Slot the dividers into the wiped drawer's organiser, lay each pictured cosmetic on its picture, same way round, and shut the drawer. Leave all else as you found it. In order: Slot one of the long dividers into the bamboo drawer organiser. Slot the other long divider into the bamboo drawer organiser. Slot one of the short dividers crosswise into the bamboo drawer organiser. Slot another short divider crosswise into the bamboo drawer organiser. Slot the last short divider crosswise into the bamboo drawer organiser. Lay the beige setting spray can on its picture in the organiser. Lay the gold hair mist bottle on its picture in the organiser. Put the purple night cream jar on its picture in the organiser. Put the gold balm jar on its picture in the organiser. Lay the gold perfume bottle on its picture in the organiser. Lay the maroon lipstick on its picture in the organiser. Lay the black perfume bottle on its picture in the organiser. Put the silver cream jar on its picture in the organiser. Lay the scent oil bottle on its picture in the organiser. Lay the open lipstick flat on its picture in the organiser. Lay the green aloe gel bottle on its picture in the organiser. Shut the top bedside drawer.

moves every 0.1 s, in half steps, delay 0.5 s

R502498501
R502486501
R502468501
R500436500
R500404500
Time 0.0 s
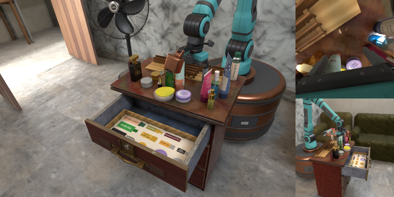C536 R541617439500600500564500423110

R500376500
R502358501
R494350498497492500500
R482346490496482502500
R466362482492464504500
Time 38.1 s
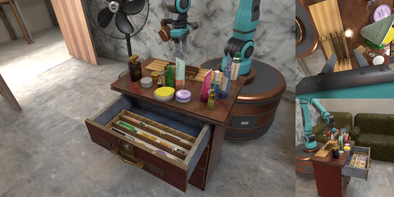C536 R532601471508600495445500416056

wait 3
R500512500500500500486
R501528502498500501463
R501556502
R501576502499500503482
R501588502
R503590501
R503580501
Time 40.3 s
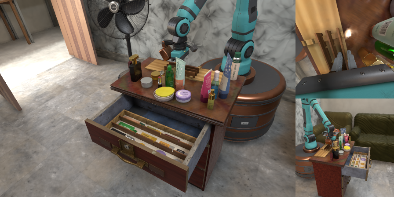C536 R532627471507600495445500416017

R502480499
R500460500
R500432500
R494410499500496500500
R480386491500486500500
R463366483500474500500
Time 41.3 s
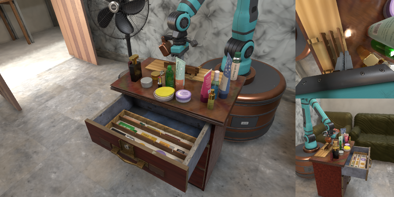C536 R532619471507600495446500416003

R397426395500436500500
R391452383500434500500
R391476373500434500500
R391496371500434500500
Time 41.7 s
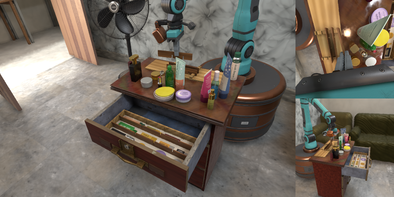C536 R524598467507600496461499408003

R393518371500434500500
R396540373500434500500
R402566381500434500500
R410588391498436499500
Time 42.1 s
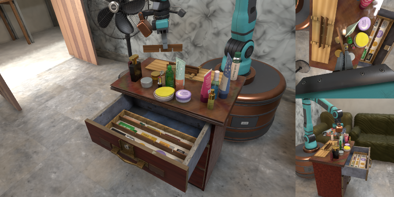C536 R511585455508600499489500401003

R423614408498440499500
R436632424497446501500
R450650440499454502500
R463658456499460502500
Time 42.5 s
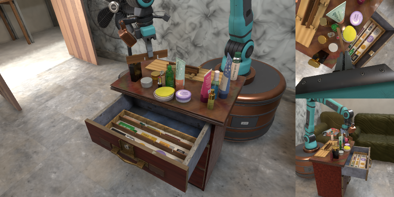C536 R491585432508600503529500404003

R476666469499466502500
R485668481499470501500
R493666490500474500500
R496660496500478500500
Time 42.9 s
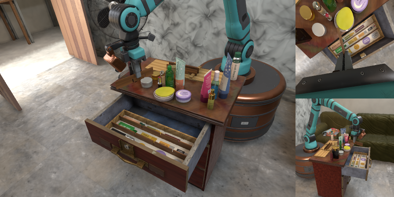C536 R479598418508600505556500417003

R500642500500482500500
R501620502498486501500
R501588502498490501500
R501560502498492501500
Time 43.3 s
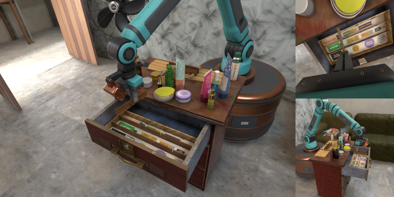C536 R473626410506600507574500433003

R500532500
hold
hold
hold
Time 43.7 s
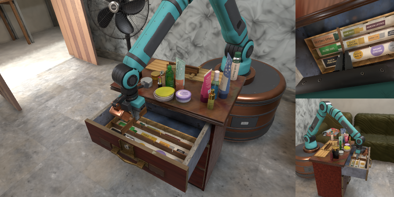C536 R472650410506600507581500442003

hold
hold
hold
hold
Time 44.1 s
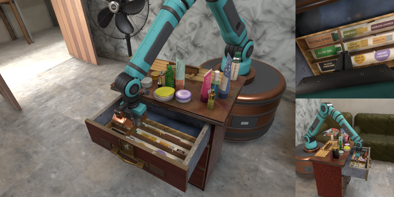C536 R472658410505600507583500445003

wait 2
R501498502502500499500
R502500503504500499500
R504504502
R504508502503500498500
R503510501503500498500
R501510502
R500508500
R499506498502498499500
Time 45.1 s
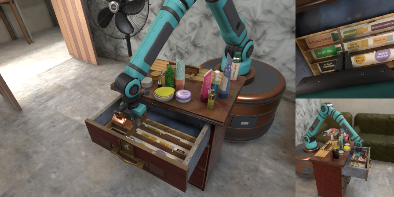C536 R472658410505600508583500445003

R498504497
R498504497500500500500
R499506498497500502500
R500508500495500503500
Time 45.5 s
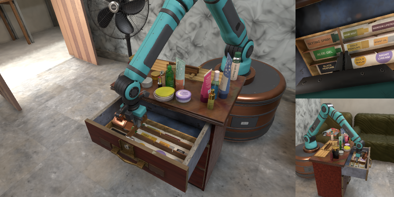C536 R473660410506599510583500445003

R501510502
R501512502497500502500
R501514502
R501514502
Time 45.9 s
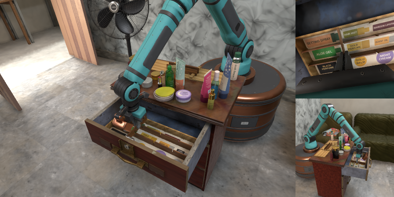C536 R472661409507599510583500445003

R501514502
R501514502
R501516502
R501516502
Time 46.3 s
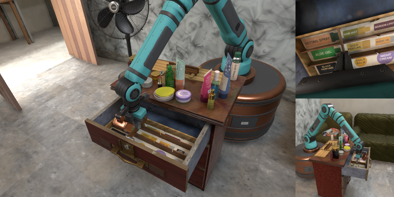C536 R472663409505600508584500445003

R501516502
R501516502
R501514502
R501514502
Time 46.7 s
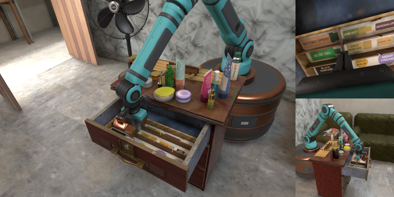C536 R472665410505600508584500445003

R501512502
hold
hold
R501502502
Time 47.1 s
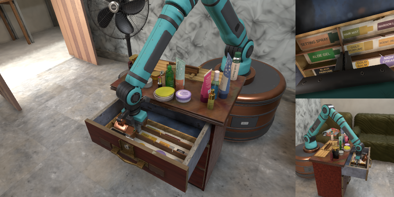C536 R472668410505600508584500445003

R501500502500500500511
hold
hold
hold
R502492499
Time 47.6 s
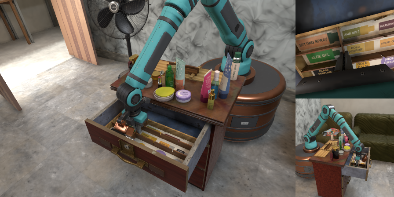C536 R472669410505600508584500445003

R502478499
R502462499
R501452502
R501454502
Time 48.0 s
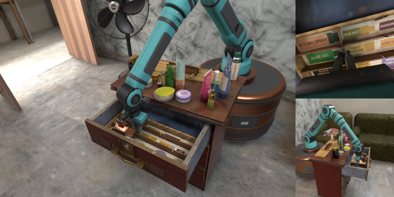C536 R472670410505600508584500445014

R501470502
hold
hold
hold
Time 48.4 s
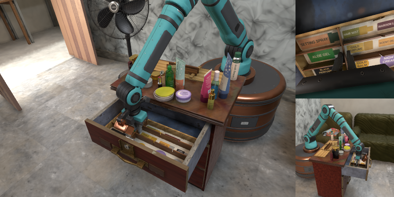C536 R472667409505600508584500445014

hold
R506480506500504500500
R510460512500508500500
R522428522500516500500
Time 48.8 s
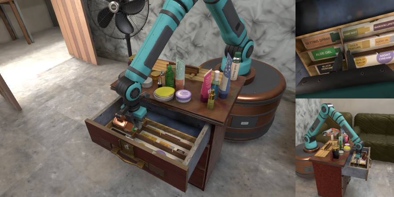C536 R472662410505600508584500445014

R530402530500524500500
R540380543500530500500
R546364551500536500503
R554358559500540500500
R558356563500544500504
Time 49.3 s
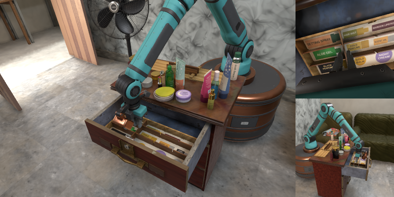C536 R473659410505600507582500443014

R563360570500548500500
R568366575500550500505
R571372582500554500500
R576380588500556500506
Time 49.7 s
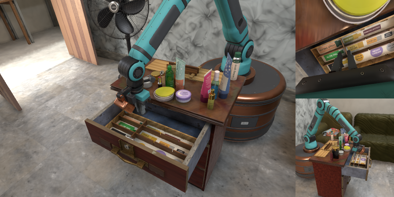C536 R479641417506600506572500431017

R582390596500560500500
R585402602500562500508
R590414609500566500500
R594428614502570501509
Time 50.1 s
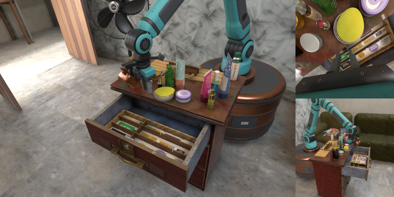C536 R489620428507600504552500414026

R597446620502572500500
R601464624502572500506
R603486619500570502500
R605506608500568502500
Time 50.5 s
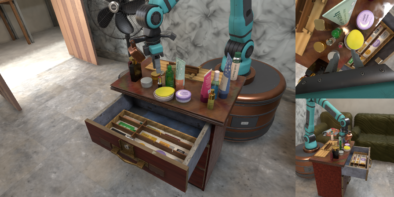C536 R501603442508600501521500402040

R597522584500560500500
R586532562502550499500
R567532539502536499500
R546526524502522499500
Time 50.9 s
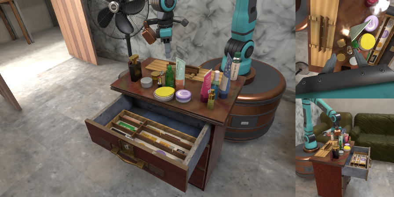C536 R514595459507600499487500401055

R528514512500512500500
R513506506
hold
hold
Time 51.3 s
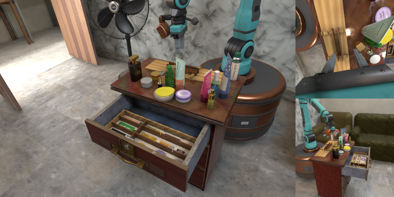C536 R531598474506600496452499412055

hold
hold
hold
hold
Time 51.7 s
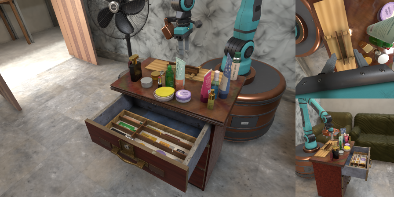C536 R536600477506600496445500416055

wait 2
R501512502500500500487
R501528502500500500464
R501556502
R501576502502500499495
R501588502
R501590502
R501578502
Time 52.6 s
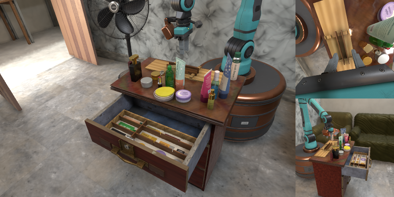C536 R536601477506600496445500416032

R501566502
R501548502
R503536501
hold
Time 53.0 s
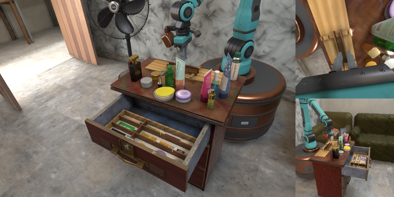C536 R536613477506600497445501416016

hold
hold
R500500500500500500484
hold
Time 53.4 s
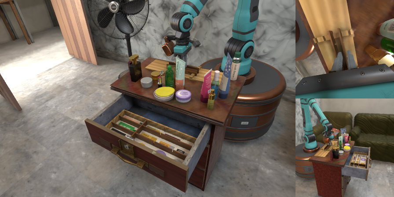C536 R536624477506600497445501416016

hold
hold
hold
hold
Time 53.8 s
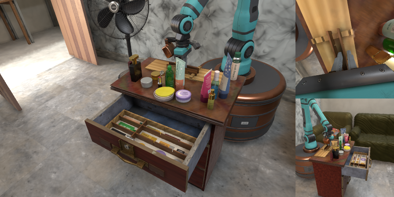C536 R536625477506600497445501416016

R501480502
R501460502
R500432500
R498410497498498501500
R492382488500494500500
R485362477500488500500
R473350458500480500500
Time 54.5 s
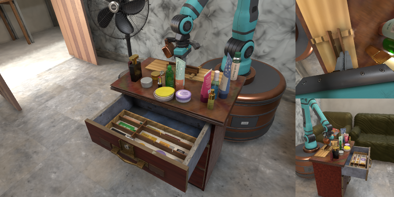C536 R536625477506600497445501416003

R462354439500468500500
R450374414500454500500
R438402392500440500500
R432438375500430500500
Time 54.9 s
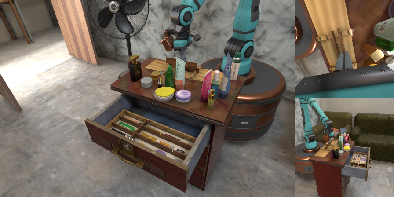C536 R535613476506600496446500416003

R430468368500426500500
R429488367500424500500
R430498367498422500500
R431500367498422500500
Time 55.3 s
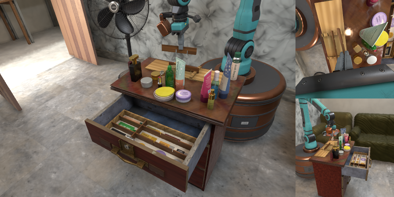C536 R530591468506600498459500409003

R431504367498422500500
R430514366498424500500
R430528367498424499500
R434554371500426500500
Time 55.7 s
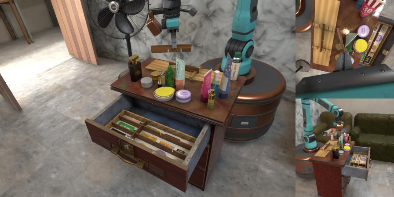C536 R520583451507600501491501400003

R439580377500430500500
R449610393500440500500
R460632410498450499500
R471648432497462500500
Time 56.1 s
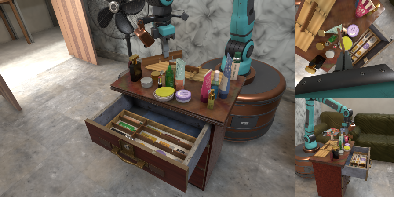C536 R509583430506600503533501406003

R480658448499472501500
R490664462498482501500
R497668475498488501500
R501666484
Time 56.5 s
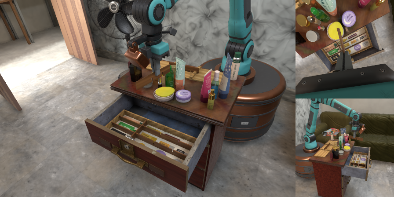C536 R498594408505600506570501429003

R504660492
R507642496
R506620498
R504588499
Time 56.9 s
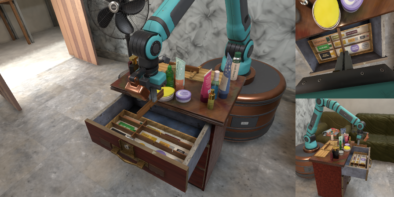C536 R494618398504600506582500443003

R503560501
R503532501
hold
hold
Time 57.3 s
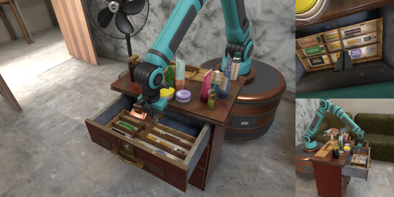C536 R494644395504600506584500445003

hold
hold
hold
hold
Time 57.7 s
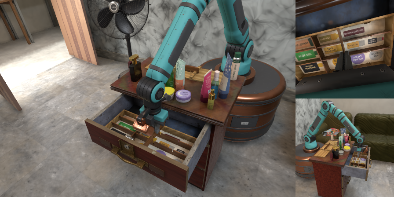C536 R494657395504600506584500445003

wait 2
R501498502502500499500
R501500502
R501504502503500498500
R499508503503500498500
R499510503503500498500
R500512500503500498500
R500510500
R498506497
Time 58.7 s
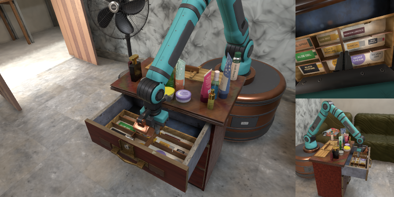C536 R495657395504600506584500445003

R498504497
R498502497498500501500
R499506498497500502500
R500508500
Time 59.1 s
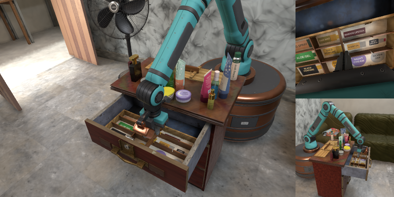C536 R494659395505600508584500445003

R501512502497500502500
R501514502497500502500
R501518502
R501498502500500500500
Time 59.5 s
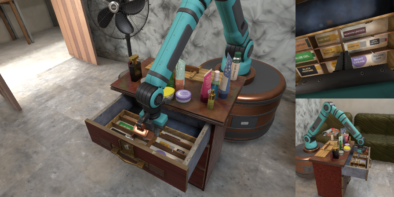C536 R494661395505599509584500445003

R501498502500500500500
hold
hold
hold
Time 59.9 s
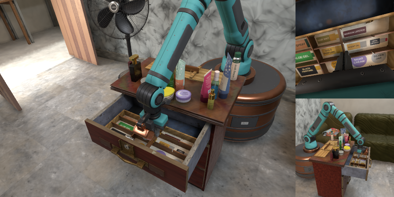C536 R494661395504600507584500445003

hold
R502490503498500501500
R502482503
R503476505496500501500
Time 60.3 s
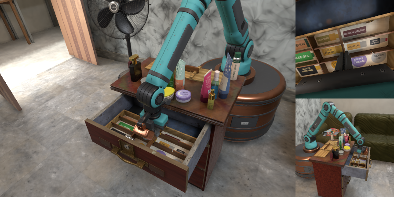C536 R494661395504600507584500445003

R503476505
R503484505
R502490503
hold
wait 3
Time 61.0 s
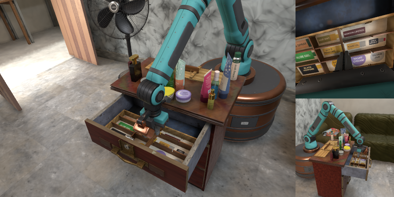C536 R494659395504600506584500445003

hold
hold
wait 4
R501498502500502500500
R500500500502502499500
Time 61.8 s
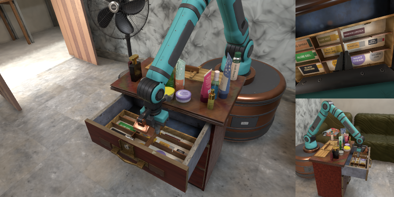C536 R495658395504600505584500445003

R500502500503502498500
R500506500505500497500
R500508500
R500510500503500498500
R500510500
R499506498
R498504497
R498504497498500501500
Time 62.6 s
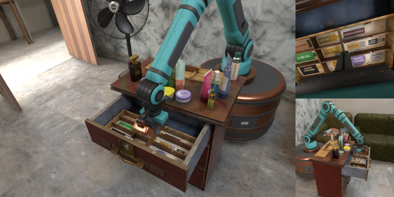C536 R495658395505600507583500444003

R499506498497500502500
R500510500495500503500
R501510502
R502512503497500502500
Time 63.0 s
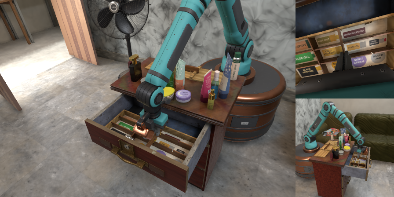C536 R495660395506599508583500444003

R502514503
R501516502
R501516502
R501516502
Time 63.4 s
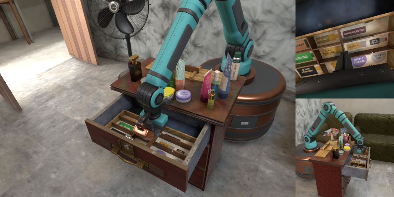C536 R494661395505600506583500444003

R501514502
R501514502
R501514502
R501516502
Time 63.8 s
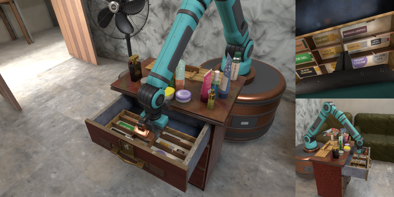C536 R494664395504600505583500444003

R501516502
R501516502
R501512502
R501508502
